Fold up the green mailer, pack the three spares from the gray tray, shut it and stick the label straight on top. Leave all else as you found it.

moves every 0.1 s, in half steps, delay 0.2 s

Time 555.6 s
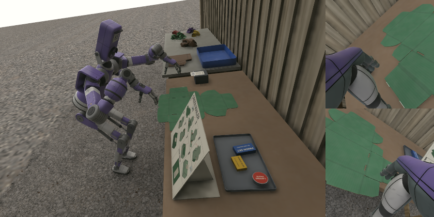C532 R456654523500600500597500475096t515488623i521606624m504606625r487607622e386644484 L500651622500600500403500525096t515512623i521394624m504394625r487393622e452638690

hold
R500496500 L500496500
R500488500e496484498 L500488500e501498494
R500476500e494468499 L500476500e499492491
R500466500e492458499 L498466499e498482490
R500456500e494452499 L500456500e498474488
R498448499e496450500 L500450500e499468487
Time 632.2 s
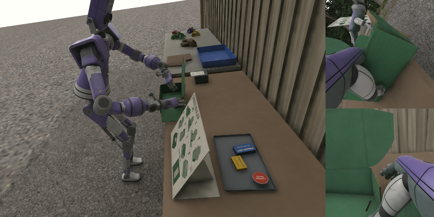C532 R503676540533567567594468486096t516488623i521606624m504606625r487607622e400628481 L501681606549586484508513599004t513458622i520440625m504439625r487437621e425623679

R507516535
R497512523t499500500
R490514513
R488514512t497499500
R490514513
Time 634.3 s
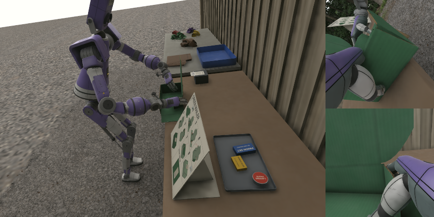C532 R504679549533567567594470484096t518490623i521605624m504606625r487607622e401636491 L501681606548586484508513599004t513458622i520440625m504439625r487437621e425623679

hold
Ri502496501
Rt489503499i502496501
Rt490503499i502494502
Ri502493502
Ri501492502
Rt493503500i501491502
Rt494503500i501490503
hold
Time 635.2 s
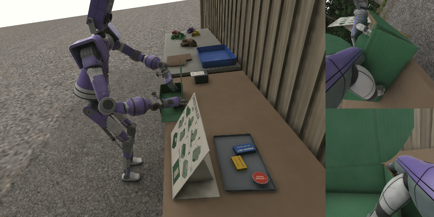C532 R505679549533566567594470484096t517490623i521602625m504606625r487607622e401636491 L501681606548586484508513599004t513458622i520440625m504439625r487437621e425623679

Rt497502500i501491502
Ri501491502
Rt495502500
Rt495501500
Rt494502500
Rt496501500 L499534506t502493498i500505499m500503499r500501500
Rt494502500 L500528504t500499500i500501500m500501500r500501500
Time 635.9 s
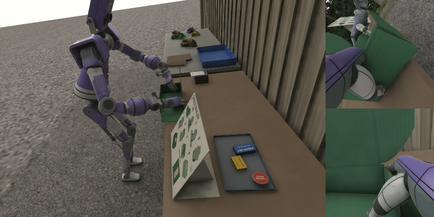C532 R505679549533567567594469485096t518491623i521599626m504606625r487607622e402636491 L501681606548586484508513599004t513458622i520440625m504439625r487437621e425623679

L503520503505502498500t500501500i500499500m500499500r500499500e504498500
L503514503t500501500i500499500m500498500r500498500
L504506502505500498500t500499500i500501500m500500499r500499500
L503502499506500501500t500500499i500500499m500500499
L501498498507500509500t500507500i500495499m500495500r500495500
L494496498506498522500t501519501i500486499m500488500r500489500
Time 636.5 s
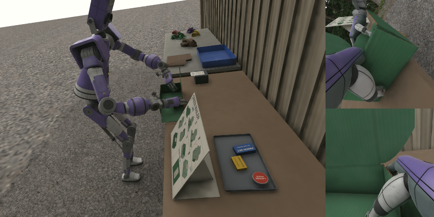C532 R505679549533567567594469485096t518490623i521598626m504606625r487607622e401636491 L501681606548587486509511599008t513460622i520437625m504437625r487436621e426621679

L488498497507498534500t502526501i500484500m500486500r500486500
Rt494503500i500496501 L486498498508498538500t502517502i500491501r500491500
R500508496 L487498499507498540500t501507501m500496501
R508500482i500497500 L489500500509498541500
R505490463i499498500 L490502498508500536500t500503500i501496500m500496500r500496500
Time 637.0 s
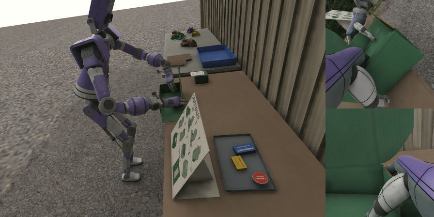C532 R505680550532567567594469485096t519489623i522596627m504606625r487607622e402636491 L498680606529595492506506600046t515484624i520422625m504423625r487422621e432619677

R488480443i499506499 L491502496508500527500t500509500i501490500m500491500r500491500
R460470446496498500500t498498500i500511498 L492502492506498518500t500514500i500486500m500486500r500486500
R440460468492496503500t499496500i500510497 L495502491505498509500
R437446499483492508500 L495506491505500504500
R456434527472488514500e472504499 L497506492504500500500
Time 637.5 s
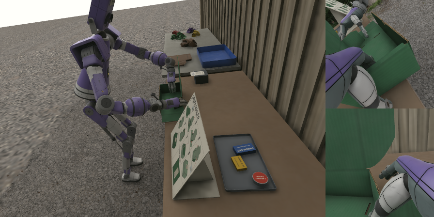C532 R504677541533568566594469486095t513492623i521598627m504606625r487607622e400629482 L495680605503600498504501600059t515490624i521416625m504416625r487415621e439617671

R473426543462486518500t503499500e512500503 L498504490504500500500
R479426545456488521500t503499500 L499504491504500500500
R470442535457496514500 L499506491504500500500
R454474515458510502500 L497510492504500500500
R444496500458520491500 L498512495
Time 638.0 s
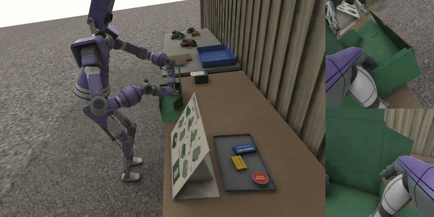C532 R491659545517586548598479502096t514488623i521601626m504606625r487607622e396629481 L494680603500600503504497600076t515499624i521408625m504408626r487407621e441617669

R440504494459526485500 L497520497
R450520490461528484500 L498524499
R465554485465530481500e439538550
R482566486473524482500e444530544
R494542493485512489500e470516524 Li500499500
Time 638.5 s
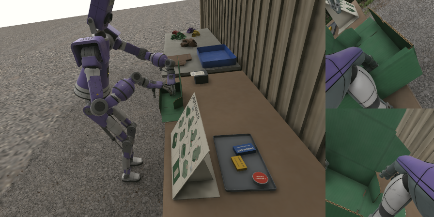C532 R480656545527595514596474495096t515488623i521601626m504606625r487607622e389636489 L494683601501600504503496600075t515499624i521408625m504409625r487407621e441618667

R499516497e490506509 Lm500497501
Li500498500
Lm500496501
hold
Li500498500
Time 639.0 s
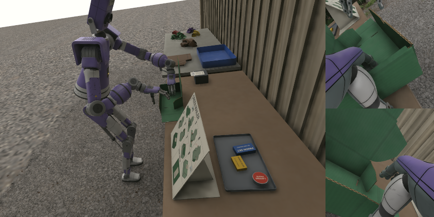C532 R476665542537593495592463487096t515488623i521601626m504606625r487607622e382640495 L494683602501600502504498600075t515499624i521409625m504409625r487407621e441619667

Lm500495501
hold
Li500497500m499495502
hold
Lm499495502
Lm499494502
hold
Li500501500m499493502
Li500502500m499492502
hold
R503506493502500505500t500502501i500502499m500498500r500498500 L494518504
R507520473503504519500 L489518506507496503500m499491502
R510532456506508533500m500498500r500498500 L487518505
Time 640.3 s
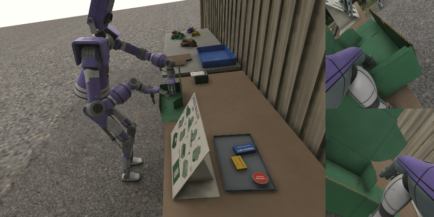C532 R476665542537593495592463487096t515488623i521601626m504606625r487607622e382640495 L494683601501600502503498600076t515499624i521407625m504409625r487407621e441619667

R510536450506508537500 L490518504506498502500
R521534457506506537500
R543528475505502535500 Lm501493501
R562516498504496526500
R565506517503490514500 Lm502494501
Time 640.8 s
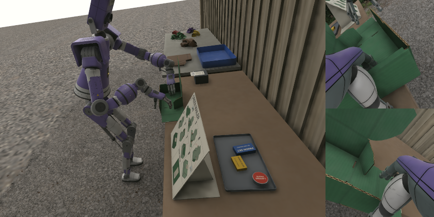C532 R479674532509600498598491481096t515490624i521599626m504604625r488604622e389638491 L493683602502600502501498600077t515499624i521407625m502407625r487407621e439619669

R556502532501488503500
R539500551500486500500 Lm502494501
R521500563500486500500t501501501 Lm503494501
R510502569500486500500 Lm503495502
R502502571501488498500i501505498e522508531
